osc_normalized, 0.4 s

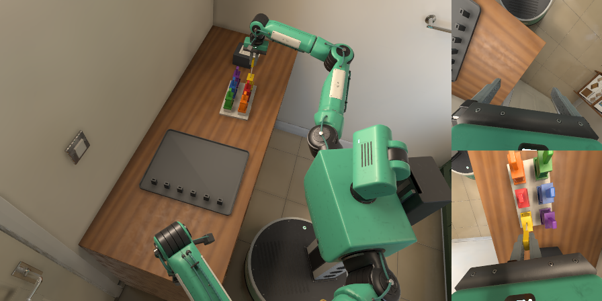R 237 -818 1027, 0 1 -100, 94 -34 0, 11. L 617 117 1092, 0 0 -100, 0 100 0, 110. Base. Camera 558 349 2052, -11 -54 -84, -99 11 6

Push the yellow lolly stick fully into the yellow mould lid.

[0.002, -0.004, -0.036, 0.000, 0.000, 0.000, 1.00, 0.000, 0.000, 0.000, 0.000, 0.000, 0.000, -1.00, 0.000, 0.000, 0.000]
